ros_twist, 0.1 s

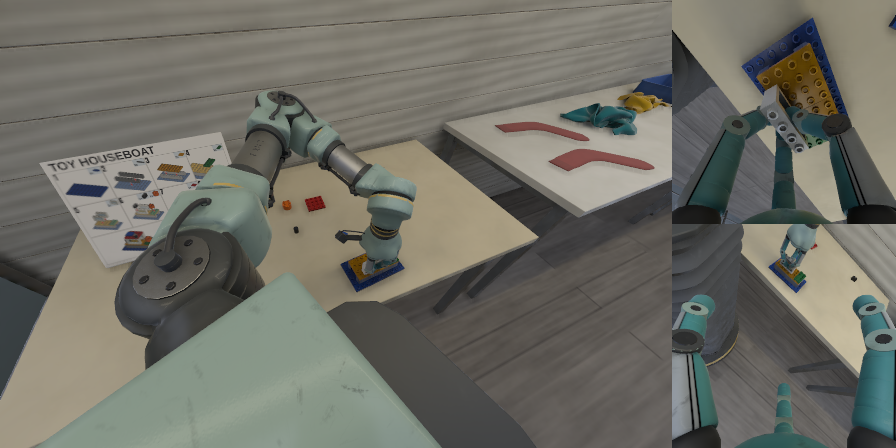R 385 -188 274, -4 83 -56, 100 3 -2, 142, tips 0 -82 147, 71 41 147, -71 41 147. L 356 220 63, 2 2 -100, 27 96 2, 0, tips 0 9 146, 5 -3 145, -5 -3 146. Base. Camera 77 58 575, 44 49 -75, 75 -67 0

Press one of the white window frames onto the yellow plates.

right_twist: {linear: {x: 0.000, y: 0.000, z: 0.000}, angular: {x: 0.00, y: 0.00, z: 0.00}}
right_gripper: {position: 0.142}
right_thumb: {thumb_x: 0.000, thumb_y: 0.000, thumb_z: 0.000}
right_index: {index_x: 0.000, index_y: 0.000, index_z: 0.000}
right_middle: {middle_x: 0.000, middle_y: 0.000, middle_z: 0.000}
left_twist: {linear: {x: -0.005, y: -0.001, z: -0.002}, angular: {x: 0.00, y: 0.00, z: 0.00}}
left_gripper: {position: 0.021}
left_thumb: {thumb_x: 0.000, thumb_y: 0.000, thumb_z: 0.000}
left_index: {index_x: 0.000, index_y: 0.000, index_z: 0.000}
left_middle: {middle_x: 0.000, middle_y: 0.000, middle_z: 0.000}
cmd_vel: {linear: {x: 0.000, y: 0.000}, angular: {z: 0.00}}
